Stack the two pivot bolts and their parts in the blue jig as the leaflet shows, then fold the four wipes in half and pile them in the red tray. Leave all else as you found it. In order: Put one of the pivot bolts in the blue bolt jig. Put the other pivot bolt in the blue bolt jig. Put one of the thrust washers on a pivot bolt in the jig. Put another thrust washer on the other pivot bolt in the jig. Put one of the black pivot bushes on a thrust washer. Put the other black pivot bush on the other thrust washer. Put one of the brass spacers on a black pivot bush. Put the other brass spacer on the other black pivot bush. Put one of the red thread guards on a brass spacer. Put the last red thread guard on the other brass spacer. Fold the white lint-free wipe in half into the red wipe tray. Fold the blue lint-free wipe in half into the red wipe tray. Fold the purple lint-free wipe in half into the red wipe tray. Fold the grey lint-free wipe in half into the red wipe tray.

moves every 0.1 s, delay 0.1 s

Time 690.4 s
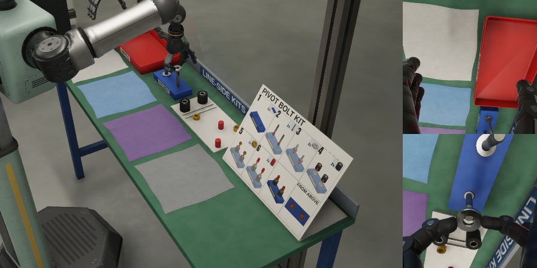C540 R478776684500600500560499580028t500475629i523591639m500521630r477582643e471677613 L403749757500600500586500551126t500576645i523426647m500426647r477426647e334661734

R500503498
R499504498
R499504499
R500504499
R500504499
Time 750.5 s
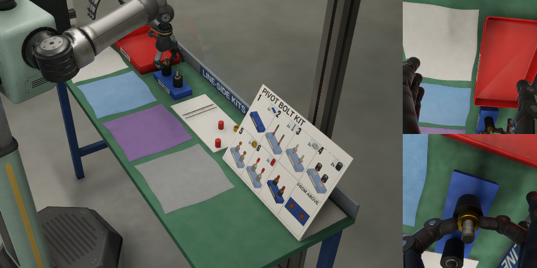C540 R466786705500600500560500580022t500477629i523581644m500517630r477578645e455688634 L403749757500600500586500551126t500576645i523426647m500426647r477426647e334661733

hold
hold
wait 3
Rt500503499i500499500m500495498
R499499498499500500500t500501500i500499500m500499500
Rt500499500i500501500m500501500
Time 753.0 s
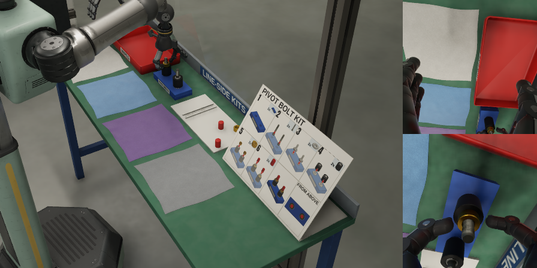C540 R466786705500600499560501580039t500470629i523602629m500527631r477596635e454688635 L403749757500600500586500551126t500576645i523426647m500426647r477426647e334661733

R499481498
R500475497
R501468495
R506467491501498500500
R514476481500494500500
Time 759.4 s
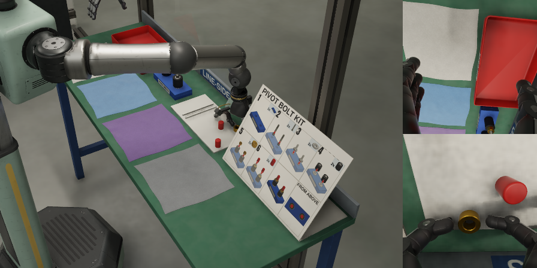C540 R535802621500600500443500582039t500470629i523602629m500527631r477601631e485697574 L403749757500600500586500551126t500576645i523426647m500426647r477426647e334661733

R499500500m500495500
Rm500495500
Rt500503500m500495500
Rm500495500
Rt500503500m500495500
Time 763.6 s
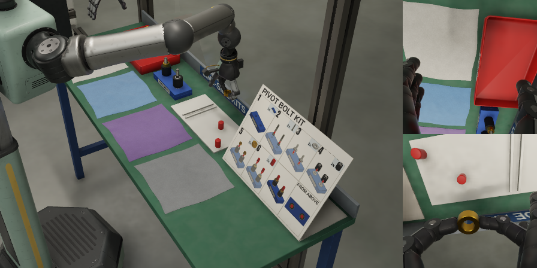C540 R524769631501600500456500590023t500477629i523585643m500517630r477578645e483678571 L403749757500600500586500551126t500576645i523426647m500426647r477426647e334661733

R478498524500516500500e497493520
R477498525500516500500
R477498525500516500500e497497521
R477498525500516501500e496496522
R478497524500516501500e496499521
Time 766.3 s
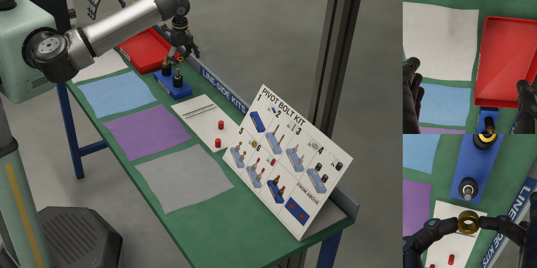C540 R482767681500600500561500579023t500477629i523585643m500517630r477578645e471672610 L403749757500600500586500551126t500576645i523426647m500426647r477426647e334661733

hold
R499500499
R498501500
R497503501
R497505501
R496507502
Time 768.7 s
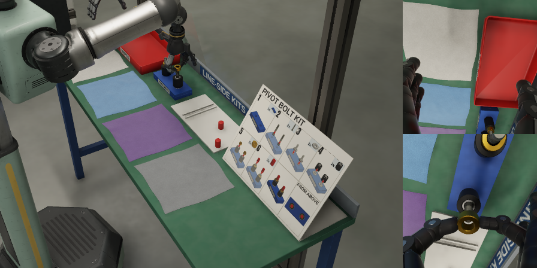C540 R478777683499600500561500580023t500477629i523585643m500517630r477578645e471679613 L403749757500600500586500551126t500576645i523426647m500426647r477426647e334661733

R500503498
R499503498
R499503498
R499504499
R500504499
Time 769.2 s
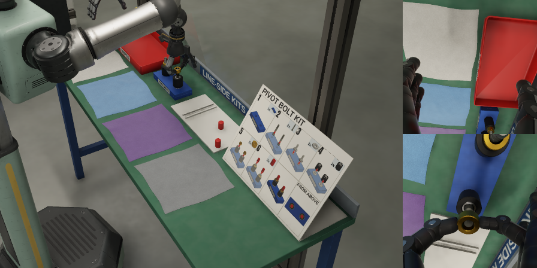C540 R478780683500600500561500579023t500477629i523585643m500517630r477578645e471680614 L403749757500600500586500551126t500576645i523426647m500426647r477426647e334661733

R500504499
R499503499
R499503498
R499503498
R500503498
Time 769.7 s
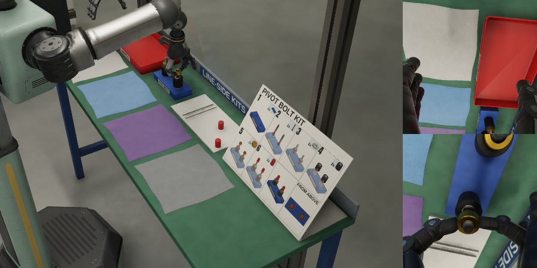C540 R478782683500600500561500580023t500477629i523585643m500517630r477578645e471682614 L403749757500600500586500551126t500576645i523426647m500426647r477426647e334661733

R500503499
R500504499
R499504498
R499503498
R500503499
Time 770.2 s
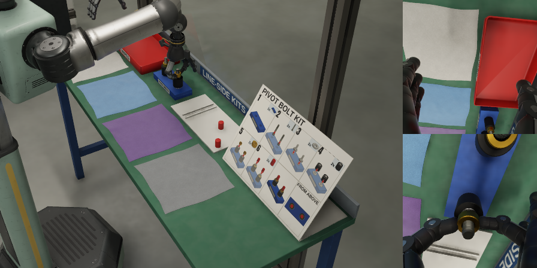C540 R478785683499600500561500580023t500477629i523585643m500517630r477578645e471683614 L403749757500600500586500551126t500576645i523426647m500426647r477426647e334661733

R500503499
R500503499
R500502498
R499501498
R499501498e497501505
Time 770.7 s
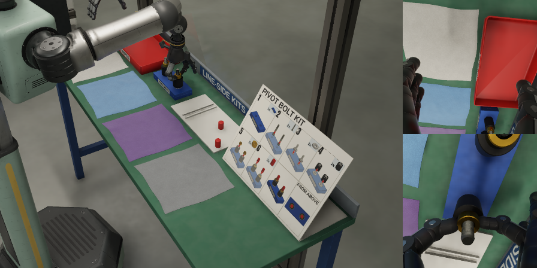C540 R479786683500600500561500580022t500477629i523585643m500517630r477578645e471685615 L403749757500600500586500551126t500576645i523426647m500426647r477426647e334661733

R500502499e497501505
R500499499e499502502
Re500504501
hold
hold
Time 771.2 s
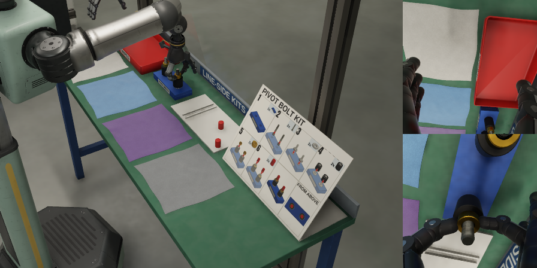C540 R478786683500600500561500580022t500477628i523585643m500517630r477578645e471685615 L403749757500600500586500551126t500576645i523426647m500426647r477426647e334661734

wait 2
Rt500503499m500495498
Rt500501500m500499500
Rt500499500m500501500
hold
Rt500499500
Rt500499500m500501500
Rt500496500m500504500
Rt500493500i500507495m500508500r500510495
Rt500495500i500509494m500509500r500515491
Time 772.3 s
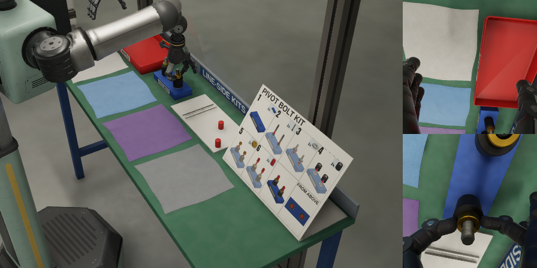C540 R479786683500600500561500580029t500474629i523585642m500521630r477579645e471685615 L403749757500600500586500551126t500576645i523426647m500426647r477426647e334661734

Rt500498500i500510493m500507500r500518488
Rt500501500i500510492m500502500r500513491
Ri500509493m500499500r500509493
Ri500507494m500498500r500506495
hold
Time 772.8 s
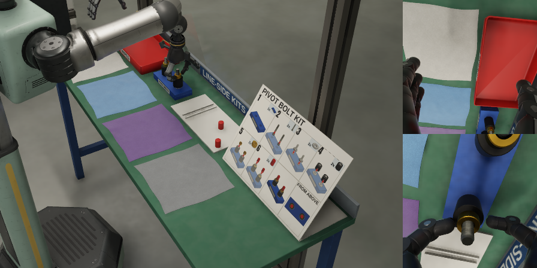C540 R479786683500600500561500580038t500472628i523600631m500527630r477599632e471685615 L403749757500600500586500551126t500576645i523426647m500426647r477426647e334661733

hold
R499495498i500503497
R499490498
R500483499
R500476499
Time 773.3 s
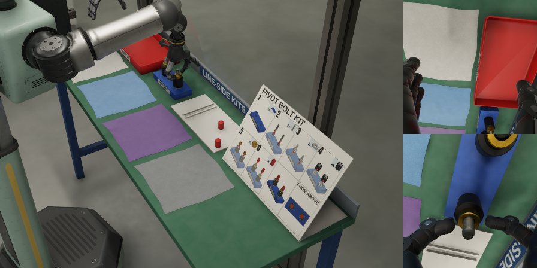C540 R478784683500600500561500580037t500472629i523600631m500526630r477602629e471684614 L403749757500600500586500551126t500576645i523426647m500426647r477426647e334661733

R501469496
R503466491
R510474482
R518485472e508488479
R522495467
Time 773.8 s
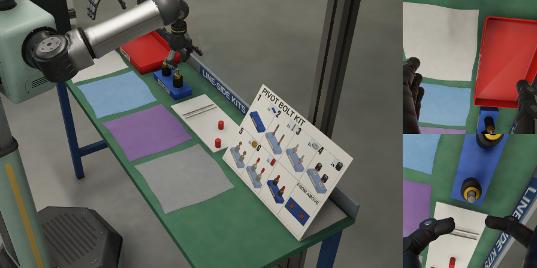C540 R481770680500600500561500580037t500472629i523600631m500526630r477602629e473676608 L403749757500600500586500551126t500576645i523426647m500426647r477426647e334661734

R522499466500500500500
R522501466
R522501465
R521501466
R522501465e506499476
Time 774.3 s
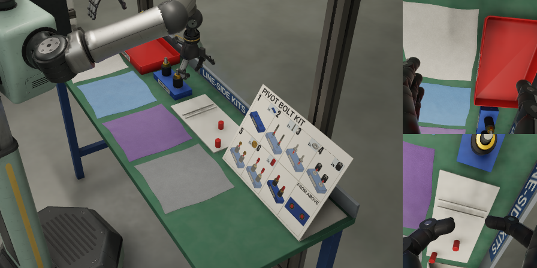C540 R494769660500600500561500580037t500472629i523600631m500526630r477602629e479674592 L403749757500600500586500551126t500576645i523426647m500426647r477426647e334661733

R522501466
R522501467
R522501465
R521500466
R521501466500500499500
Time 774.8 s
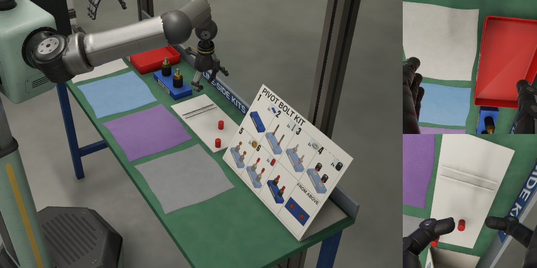C540 R505770644499600500561500580037t500472629i523600631m500526630r477602629e482674577 L403749757500600500586500551126t500576645i523426647m500426647r477426647e334661734

R521501467e500499481
R521503467
R521506468
R515518476
R509529485
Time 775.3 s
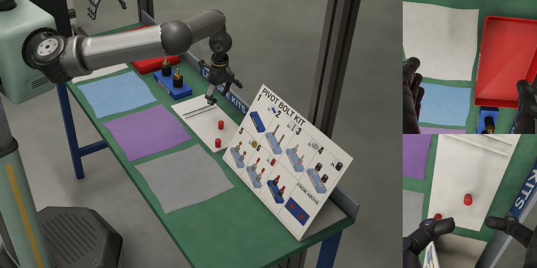C540 R518773625500600501561499580037t500472629i523600631m500526630r477602629e482675565 L403749757500600500586500551126t500576645i523426647m500426647r477426647e334661733

R504530493
R500524498e503517504
R498517500e503516506
R498510499
R499504499
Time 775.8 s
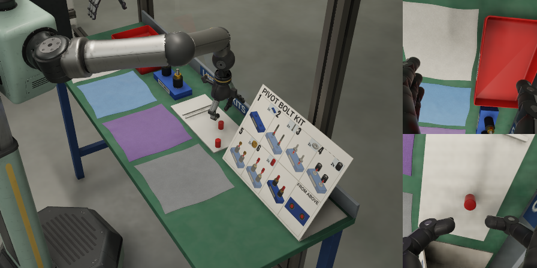C540 R520787623500600500561500580037t500472629i523600631m500526630r477602629e484684564 L403749757500600500586500551126t500576645i523426647m500426647r477426647e334661733

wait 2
R498499500
Rt500501500i500502498m500499500
R499500500m500498500
R499502500t500503499i500500499m500495498r500497503
R499504501t500499500i500503498m500500501r500501500
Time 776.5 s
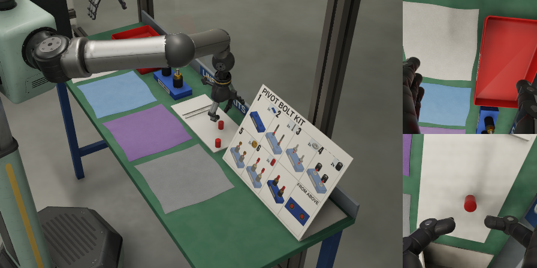C540 R520788623500600500561500580035t500473629i523600632m500525630r477602629e484685564 L403749757500600500586500551126t500576645i523426647m500426647r477426647e334661734

R499506501t500502500i500503498m500498500r500500501
R499508501499499500500t500500501i500504496m500501501r500501499
R499510500t500501500i500501499m500498500
R498511500t500501500i500502498m500501500
R498511500
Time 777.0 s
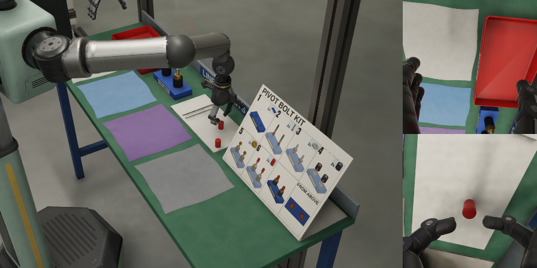C540 R520793623500600499560501580032t500474629i523600632m500523630r477602629e485687566 L403749757500600500586500551126t500576645i523426647m500426647r477426647e334661734

R499511500m500501500e501512504
R500510500e501513504
R499509499i500503497
R499507500
R499505500
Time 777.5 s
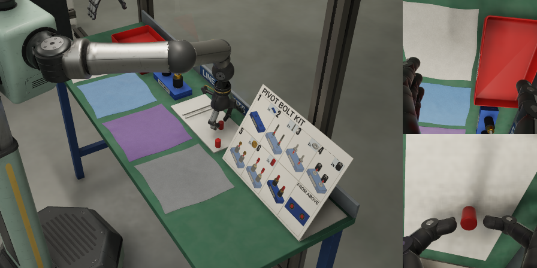C540 R520798623500600499560501580032t500474629i523600631m500524630r477602629e485692567 L403749757500600500586500551126t500576645i523426647m500426647r477426647e334661733

R499502500
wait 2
R499499499
hold
Rt500503500i500502498m500497500
Rt500505500m500495500
hold
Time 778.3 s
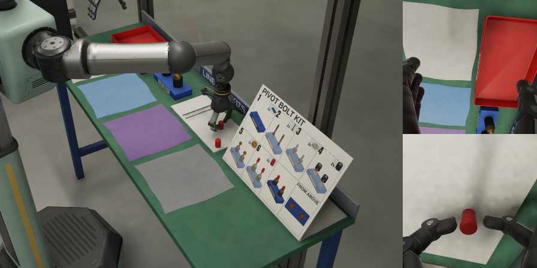C540 R520800623500600500560500580031t500475629i523600631m500524630r477602629e485693568 L403749757500600500586500551126t500576645i523426647m500426647r477426647e334661734

Rm500495500
Rt500503500m500495500
Rm500495500
Rt500503500m500495500
Rt500499500m500499500
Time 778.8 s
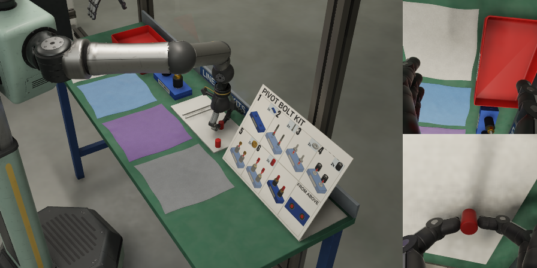C540 R520800623500600499560500580019t500480629i523599632m500516630r477602629e485693567 L403749757500600500586500551126t500576645i523426647m500426647r477426647e334661733

Rt500501498i500502498m500497498r500498501
Rt500504497i500499501m500493496r500494505
Rt500506497i500496503m500491495r500494505
Ri500494505r500494505
Rt500506498i500494505m500491496r500494505
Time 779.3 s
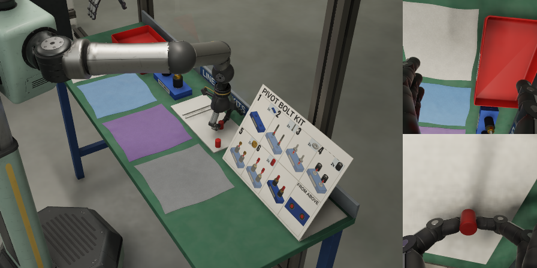C540 R520800623500600499560500580016t500481628i523597634m500514630r477598633e485693567 L403749757500600500586500551126t500576645i523426647m500426647r477426647e334661734

Ri500493505r500493505
Ri500496503r500493504
Rt500506497i500498501r500493504
Rr500493504
Rr500493504
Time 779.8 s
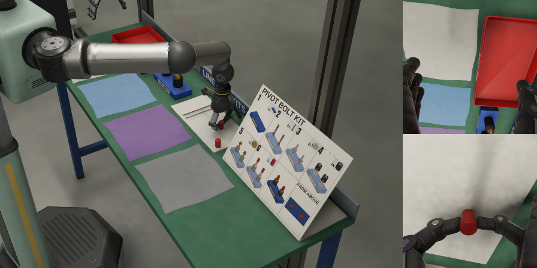C540 R520800623500600499560500580015t500481628i523589640m500514630r477588640e485693568 L403749757500600500586500551126t500576645i523426647m500426647r477426647e334661734

Ri500497502m500490496r500493504
Ri500495503
hold
R498499500t500506498i500499501m500490495
Ri500499500
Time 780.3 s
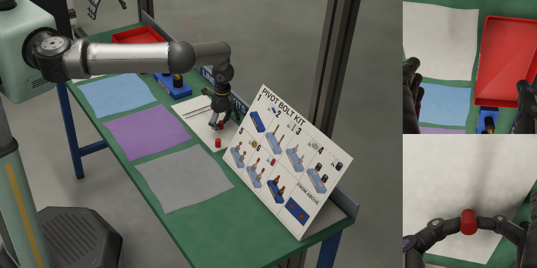C540 R520800623500600499560500580015t500481628i523585642m500514630r477579645e485693568 L403749757500600500586500551126t500576645i523426647m500426647r477426647e334661733

R499499500i500500499
hold
Ri500497501
R499498500i500494503
R499495500
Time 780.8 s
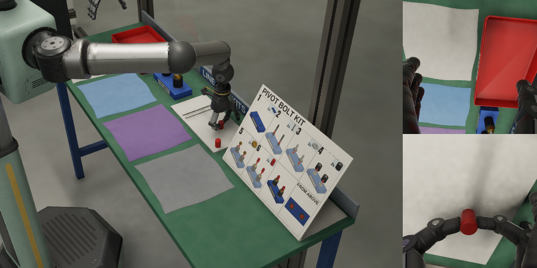C540 R520800624500600499560500580015t500481629i523583642m500514630r477579645e485693568 L403749757500600500586500551126t500576645i523426647m500426647r477426647e334661733

R499490500
R498484499
R498478500
R498471500
R499465500
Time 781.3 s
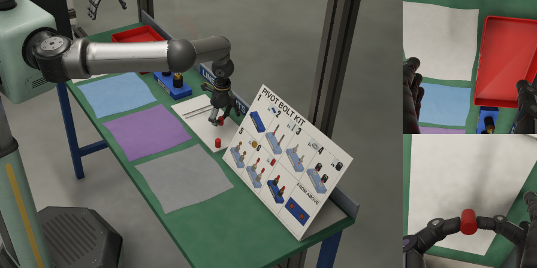C540 R520794624500600500560500580015t500481629i523578645m500514630r477579645e485690566 L403749757500600500586500551126t500576645i523426647m500426647r477426647e334661734

R499464499
R498464501e498483502
R496464504e498483505
R493466509e497482507
R488471516e497482514
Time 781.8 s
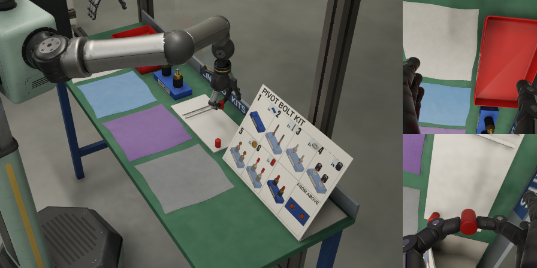C540 R519775624500600500560500580015t500481629i523578645m500514630r477579645e484681563 L403749757500600500586500551126t500576645i523426647m500426647r477426647e334661734

R484478522e497483519
R481488526e498490523
R479494530e498495525
R479498530
R479498530e497496527
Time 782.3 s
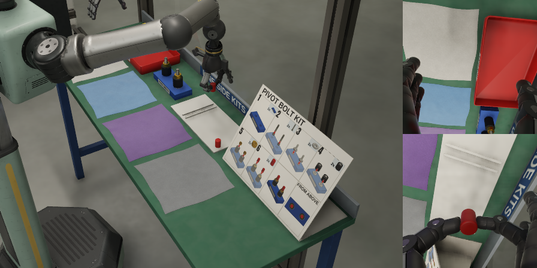C540 R511765637500600499560500580015t500481629i523578645m500514630r477579645e482674572 L403749757500600500586500551126t500576645i523426647m500426647r477426647e334661733

R478499529e495492529
R478499530e494493529
R479499530
R479499530
R479500530
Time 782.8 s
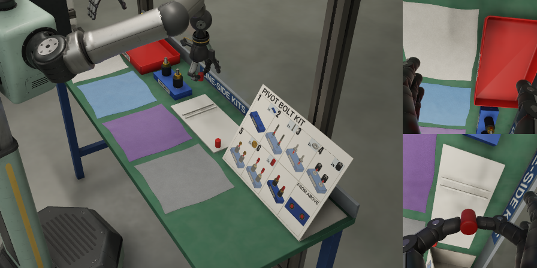C540 R500765653500600499560501580015t500481629i523578645m500514630r477579645e480671585 L403749757500600500586500551126t500576645i523426647m500426647r477426647e334661733

R480500528
R479499529501500500500
R479499529
R479499529e487499531
R479499529e486501532
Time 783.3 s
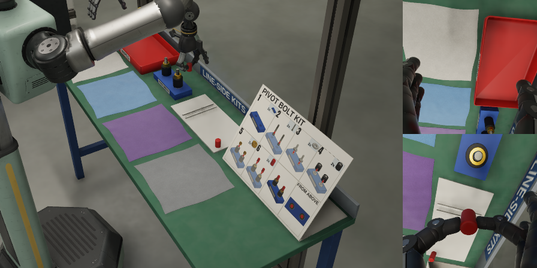C540 R489765670500600499560500580015t500481629i523578645m500514630r477579645e476673600 L403749757500600500586500551126t500576645i523426647m500426647r477426647e334661733

R479499529e485503532
R479499529
R480500529
R480500528
R479499529
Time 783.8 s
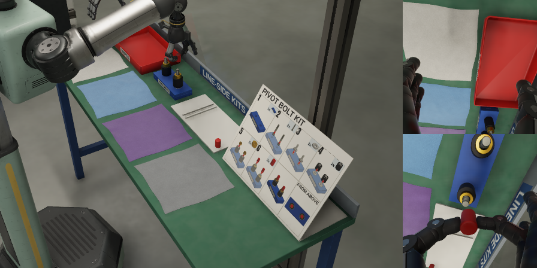C540 R478766686500600499560500580015t500481629i523578645m500514630r477579645e468673615 L403749757500600500586500551126t500576645i523426647m500426647r477426647e334661733

R479499528e475502532
R482499524e475498528
R487498518e480500521
R491499512
R494500507
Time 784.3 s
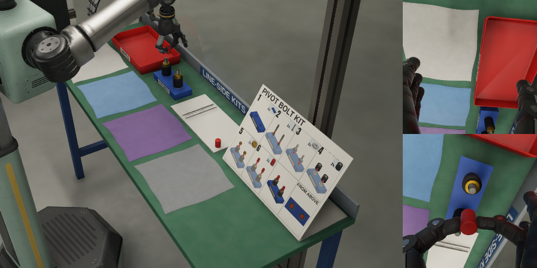C540 R469765701501600499560500580015t500481629i523578645m500514630r477579645e457673629 L403749757500600500586500551126t500576645i523426647m500426647r477426647e334661733

hold
R499499499
hold
hold
Rt500505498m500489494
hold
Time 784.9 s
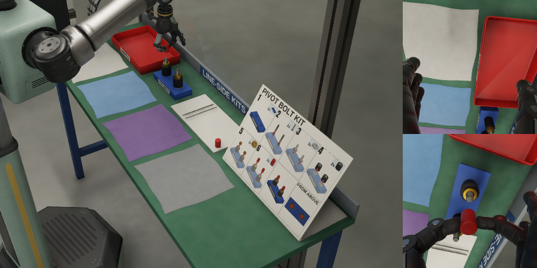C540 R467766703500600500560500580015t500481629i523578645m500514630r477579645e455674631 L403749757500600500586500551126t500576645i523426647m500426647r477426647e334661733

R501499497
hold
R500500497
hold
hold
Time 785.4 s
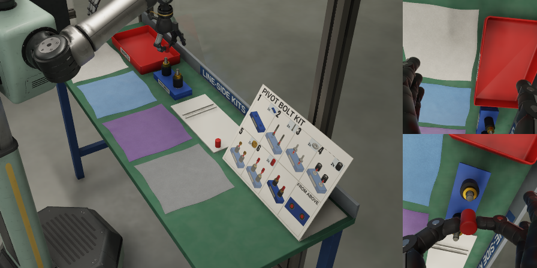C540 R467766703501600500560500580015t500481629i523578645m500514630r477579645e455674631 L403749757500600500586500551126t500576645i523426647m500426647r477426647e334661733

R500499498
R500500498
R499501499
R498505501
R496508502
R496511502
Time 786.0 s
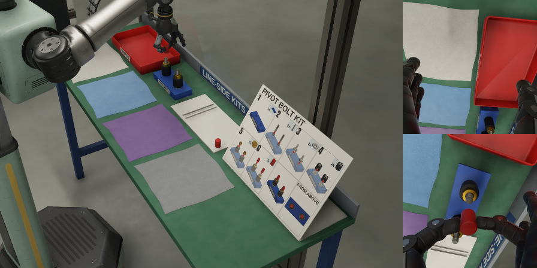C540 R467767704500600500560500580015t500481629i523578645m500514630r477579645e455675631 L403749757500600500586500551126t500576645i523426647m500426647r477426647e334661733

R497512502
R499510500
R499507499
R500503498501501501500
hold
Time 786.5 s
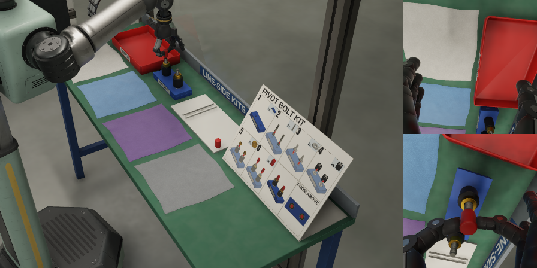C540 R466773705500600500560500580015t500481629i523578645m500514630r477579645e454679634 L403749757500600500586500551126t500576645i523426647m500426647r477426647e334661733

R500499498500500500500
hold
hold
hold
R500500498
R499501498
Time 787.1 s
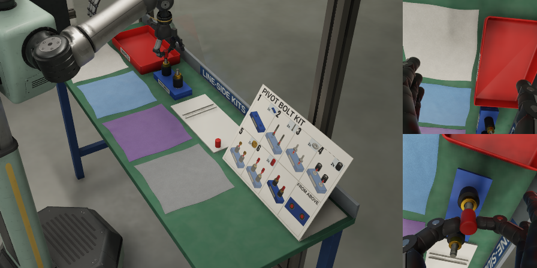C540 R466773705500600500560500580015t500481629i523578645m500514630r477579645e454679634 L403749757500600500586500551126t500576645i523426647m500426647r477426647e334661733

R499501498
R499501498
R499502498
R499503498
R500502498
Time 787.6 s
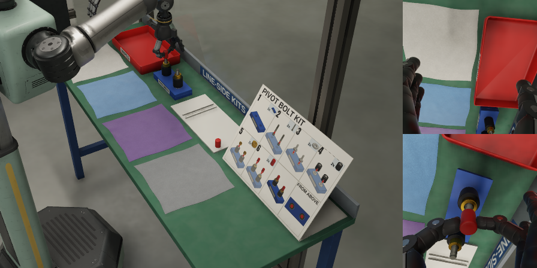C540 R466774705500600500560500580015t500481629i523578645m500514630r477579645e454680634 L403749757500600500586500551126t500576645i523426647m500426647r477426647e334661733

R500502498
R500503498
R499503498
R499502498
R499502498
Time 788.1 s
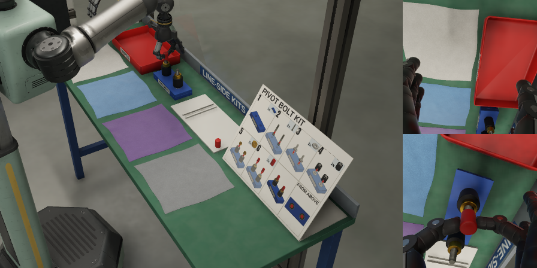C540 R466776705500600500560500580015t500481629i523578645m500514630r477579645e454681634 L403749757500600500586500551126t500576645i523426647m500426647r477426647e334661733

R500502498
R500503498
R500503498
R499502498
R499502498
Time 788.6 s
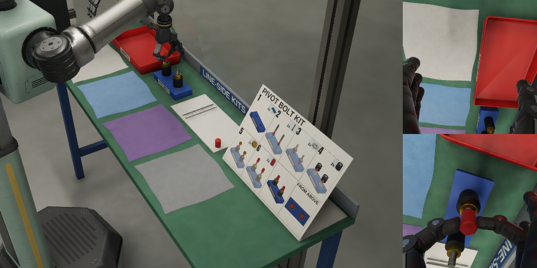C540 R466778705500600500560500580015t500481629i523578645m500514630r477579645e454682634 L403749757500600500586500551126t500576645i523426647m500426647r477426647e334661733

R499503498
R500503498
R500502498
R500502498
R500502498
